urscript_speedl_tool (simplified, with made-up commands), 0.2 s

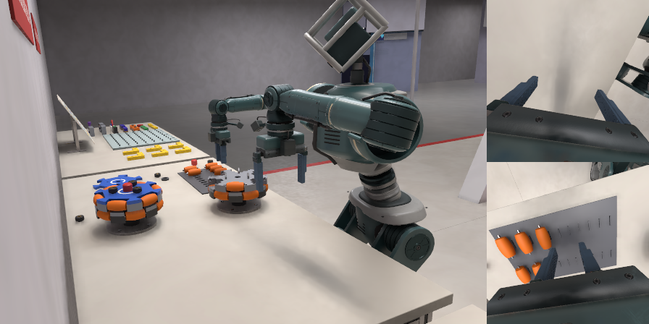R -105 397 1561, 0 100 -1, 42 -1 -91, 42. L 82 306 951, 0 100 1, 90 0 44, 110. Base. Camera 480, -1 26 97, 100 4 0

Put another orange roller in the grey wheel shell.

right: speedl(in_tool([0.049, -0.176, 0.082, 0.01, 0.01, -0.09]), a=5)
right: rq_move(159)
left: speedl(in_tool([0.000, 0.000, 0.000, 0.00, 0.00, 0.00]), a=5)
left: rq_move(0)
set_base([0.000, 0.000, 0.00])
